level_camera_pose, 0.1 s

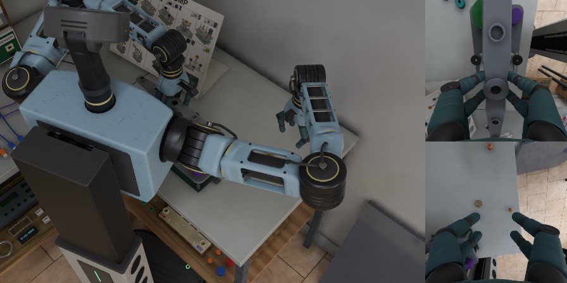R 230 1034 787, -1 100 0, 59 0 -81, 52, tips 18 -34 131, 19 34 131, -19 34 131, -19 -34 131. L -110 998 862, 0 100 1, -69 0 -72, 28, tips 19 22 130, 19 -22 131, -19 -23 131, -19 22 131. Base. Camera 1230, 0 81 59, 100 0 0
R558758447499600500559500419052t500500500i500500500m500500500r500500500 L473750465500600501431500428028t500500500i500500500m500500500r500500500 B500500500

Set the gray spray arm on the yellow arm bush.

Ri500501500 L472751465500600501431500428013t500484495i500526489m500527488r500474489
